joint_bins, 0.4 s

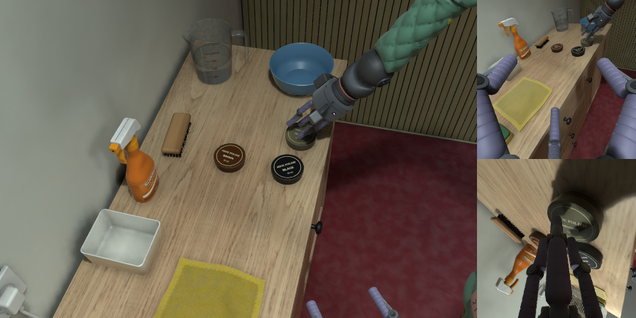R joints 45 13 51 78 100 16 -59, 518 -478 851, 63 2 -78, -77 -3 -63, 32. L joints 20 16 37 118 95 63 16, 436 37 1033, 44 -89 -14, -84 -46 28, 102. Torso joints 266. Camera 497 331 1754, 13 -61 -78, -99 -14 -6

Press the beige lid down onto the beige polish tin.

130 132 138 117 134 130 120 79 128 128 128 128 128 128 128 255 128
